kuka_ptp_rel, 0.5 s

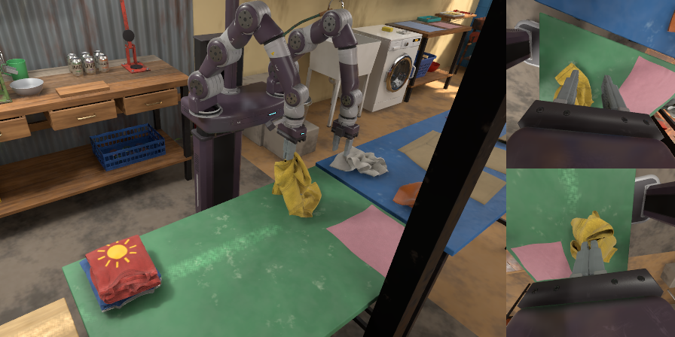R joints -21 31 -2 118 0 34 -70, 406 -58 1060, 0 0 -100, -100 -1 0, 5. L joints 9 31 13 117 -1 18 -90, 401 241 990, 2 1 -100, 99 14 2, 44. Torso joints 809. Base. Camera 1187 -840 1709, -65 52 -55, 59 80 6

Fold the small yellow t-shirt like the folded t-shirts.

R: GRIP(2.3)
L: PTP_REL {A1 -3.70, A2 2.46, A3 3.52, A4 0.87, A5 -0.81, A6 -6.69, A7 20.76}
